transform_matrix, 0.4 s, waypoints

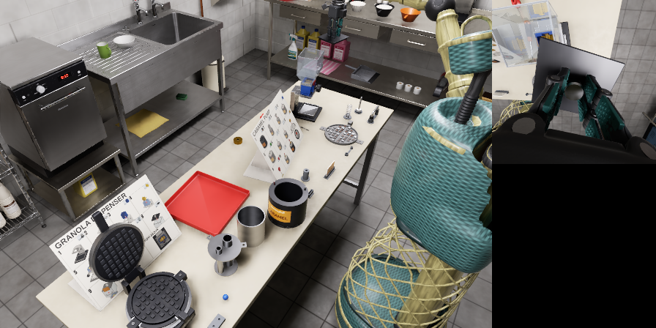R 894 -367 1291, 0 0 -100, -1 -100 0, 26. Base. Camera -278 1268 2077, 57 -49 -66, -66 -75 -1
matrix: 1.000 -0.005 -0.004 0.894 -0.005 -1.000 0.003 -0.367 -0.004 -0.003 -1.000 1.291; gripper: 0.026
base: 0.000 0.000 0.000

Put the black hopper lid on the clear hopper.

matrix: 0.943 0.332 -0.002 0.928 0.332 -0.943 0.009 -0.259 0.001 -0.009 -1.000 1.276; gripper: 0.017
